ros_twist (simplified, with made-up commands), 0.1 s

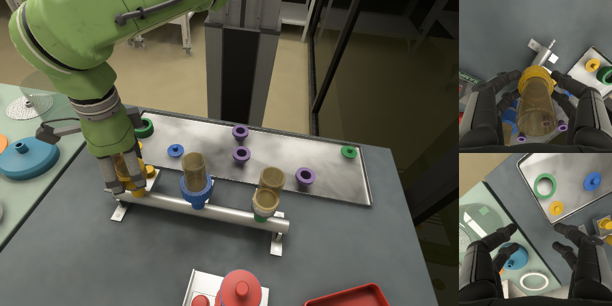R 444 -276 147, 0 0 -100, 50 86 0, 60, tips 19 -37 146, 18 38 146, -18 38 146, -18 -38 146. L 607 -113 138, -1 1 -100, -86 -51 0, 48, tips 19 32 146, 18 -32 146, -18 -31 147, -18 32 147. Base. Camera 846 106 518, -64 -9 -76, -18 98 4

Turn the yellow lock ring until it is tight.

right_twist: {linear: {x: 0.000, y: 0.000, z: 0.000}, angular: {x: 0.00, y: 0.00, z: 0.00}}
right_gripper: {position: 0.059}
right_thumb: {thumb_x: 0.000, thumb_y: 0.000, thumb_z: 0.000}
right_index: {index_x: 0.000, index_y: 0.000, index_z: 0.000}
right_middle: {middle_x: 0.000, middle_y: 0.000, middle_z: 0.000}
right_ring: {ring_x: 0.000, ring_y: 0.000, ring_z: 0.000}
left_twist: {linear: {x: 0.000, y: 0.000, z: 0.000}, angular: {x: 0.02, y: 0.00, z: 1.94}}
left_gripper: {position: 0.054}
left_thumb: {thumb_x: 0.000, thumb_y: 0.000, thumb_z: 0.000}
left_index: {index_x: 0.000, index_y: -0.016, index_z: -0.001}
left_middle: {middle_x: 0.000, middle_y: -0.009, middle_z: -0.001}
left_ring: {ring_x: 0.000, ring_y: 0.015, ring_z: -0.001}
cmd_vel: {linear: {x: 0.000, y: 0.000}, angular: {z: 0.00}}
